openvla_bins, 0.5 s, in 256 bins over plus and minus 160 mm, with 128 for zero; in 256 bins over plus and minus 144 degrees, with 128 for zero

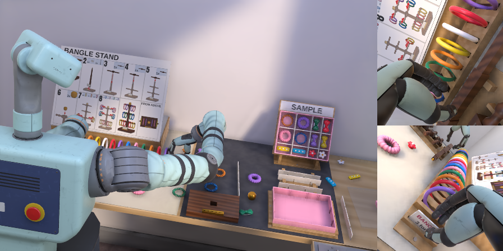R -39 120 1727, -19 82 54, -97 -25 4, 16, tips 13 25 105, 18 53 106, 3 54 105. L -408 89 1674, -41 71 57, -16 56 -81, 25, tips 13 -20 104, 18 -58 106, 4 -59 105. Base. Camera 1801, 9 -84 -53

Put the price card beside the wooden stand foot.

127 131 130 128 128 128 29 128 131 128 128 124 128 128 124 128 128 128 128 128 128 128 81 128 128 128 128 128 128 128 128 128 128 128 128
